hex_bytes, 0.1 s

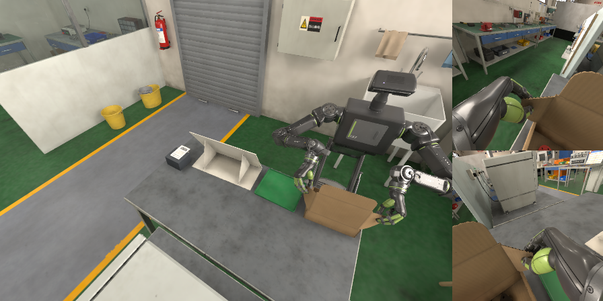R 362 843 594, 19 70 -68, -96 0 -27, 0, tips 15 39 124, 21 51 124, 4 53 125, -13 54 122, -27 50 109. L 624 846 449, -67 71 -20, -27 0 96, 0, tips 15 -41 123, 24 -51 125, 10 -55 126, -9 -40 59, -21 -39 53. Base. Camera 1825, -2 69 73, 100 3 0

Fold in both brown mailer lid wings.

8087A08067A680186DFFF8008008007FC7EA7F480080080080080080080080080080B86080C8657FB78FFFF8008008008008008008008008007FB7FB7F1800800800800800800
